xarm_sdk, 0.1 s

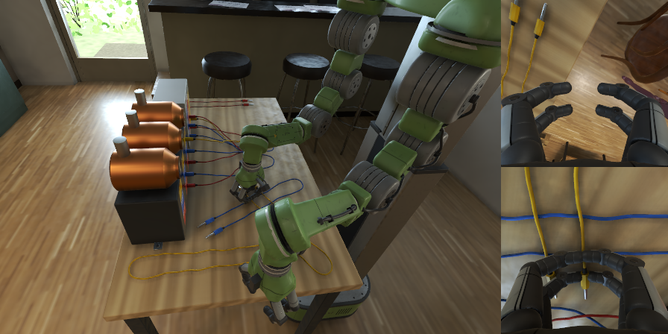R 410 27 2, 2 -3 -100, 86 50 1, 0, tips 18 -7 127, 18 3 127, -18 11 132, -18 -11 131. L 420 401 99, 0 0 -100, -49 87 0, 34, tips 18 25 131, 18 -25 131, -18 -25 130, -18 25 131. Base. Camera 519 620 672, -14 -74 -66, -99 13 6
right.set_servo_cartesian([410.3, 26.5, 1.6, 179.6, 2.1, 120.1])
right.set_gripper_position(0)
right.move_thumb(17.9, -6.6, 127.4)
right.move_index(18.4, 3.5, 127.5)
right.move_middle(-18.4, 11.3, 131.5)
right.move_ring(-18.4, -10.9, 131.5)
left.set_servo_cartesian([420.2, 400.7, 98.8, -180.0, -0.1, -150.8])
left.set_gripper_position(226)
left.move_thumb(18.2, 24.5, 131.0)
left.move_index(18.4, -25.0, 130.6)
left.move_middle(-18.4, -24.7, 130.4)
left.move_ring(-18.4, 24.6, 130.7)
base.move(0.0, 0.0, 0.0)

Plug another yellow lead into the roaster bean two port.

right.set_servo_cartesian([410.4, 26.3, 13.1, 179.7, 2.2, 120.2])
right.move_thumb(18.5, 9.8, 115.6)
right.move_index(18.4, -21.1, 106.4)
right.move_middle(-18.4, -23.3, 102.2)
right.move_ring(-18.4, 23.7, 101.8)
left.set_servo_cartesian([420.2, 400.9, 98.9, -180.0, -0.1, -150.8])
left.set_gripper_position(224)
left.move_thumb(18.3, 24.4, 131.0)
left.move_index(18.4, -25.6, 131.0)
left.move_middle(-18.4, -24.8, 130.4)
left.move_ring(-18.4, 24.4, 130.7)
